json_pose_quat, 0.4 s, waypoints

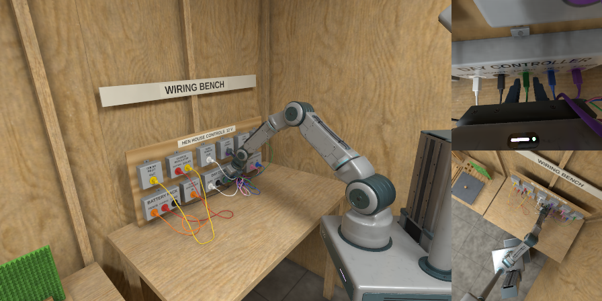R 565 -504 77, 44 -37 -82, -64 -77 0, 26. Base. Camera 450 763 658, 9 -95 -31, -100 -8 -5
{"arm": {"position": [0.565, -0.504, 0.077], "rotation": [0.105, 0.896, -0.326, 0.282], "gripper": 0.026}, "base": [0.000, 0.000, 0.000]}

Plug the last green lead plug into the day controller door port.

{"arm": {"position": [0.565, -0.503, 0.079], "rotation": [0.107, 0.894, -0.326, 0.286], "gripper": 0.031}, "base": [0.000, 0.000, 0.001]}
